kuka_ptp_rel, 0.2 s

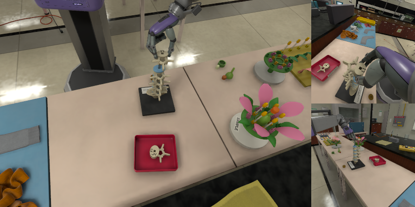R joints -59 95 232 -42 -107 138, 533 520 1089, 41 8 -91, 18 -98 -1, 33, tips 15 17 122, 24 66 123, 6 65 122, -8 29 64, -17 31 56. Torso joints 705. Base. Camera 1023 482 1551, -51 4 -86, -1 100 6

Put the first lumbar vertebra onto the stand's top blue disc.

PTP_REL {A1 0.10, A2 0.00, A3 -5.8, A4 -0.07, A5 1.04, A6 -1.93}
GRIP(18.2)
